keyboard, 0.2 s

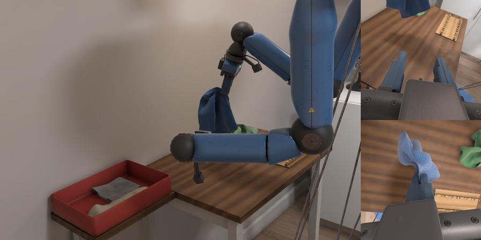R 140 405 1462, -24 94 25, 39 -14 91, 3. L 67 512 1202, 36 37 86, 92 0 -38, 48. Base. Camera 702, -2 33 94, 100 5 0

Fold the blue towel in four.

R> d4 r3 s4 i2 q7 l2 x2 L> d1 f3
